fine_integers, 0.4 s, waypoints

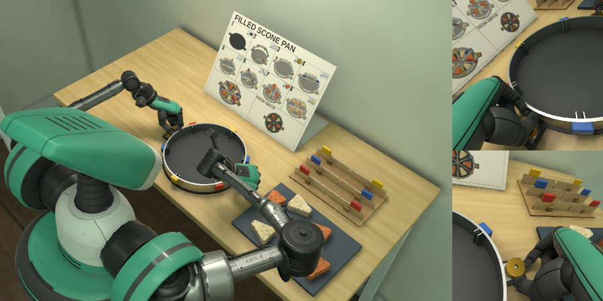R 491 -25 888, 14 18 -97, 81 -58 0, 7, tips 18 31 124, 16 61 125, 7 45 63, -10 43 56, -22 42 51. L 482 281 886, -14 -24 -96, -85 52 -1, 0, tips 25 -49 119, 16 -56 124, 6 -44 72, -9 -40 64, -21 -39 58. Base. Camera -170 -585 2002, 48 46 -75, 70 -71 1
49095,-2522,88827,-26887,-13807,-3148,710,1767,3071,12431,1552,6072,12487,670,4491,6263,-969,4322,5561,-2191,4170,5094,48168,28120,88593,14163,-25224,2062,0,2519,-4906,11855,1630,-5591,12366,625,-4365,7185,-947,-4018,6410,-2124,-3911,5790,0,0,0

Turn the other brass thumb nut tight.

49361,-2534,88769,-23103,-18741,-2711,1164,1794,2734,12460,1532,6473,12515,666,4504,6271,-979,4346,5542,-2133,4099,5120,48022,28101,88757,20281,-21347,2401,0,2496,-4495,11956,1629,-5881,12415,620,-4368,7199,-954,-4018,6426,-2103,-3913,5793,-8,-16,1
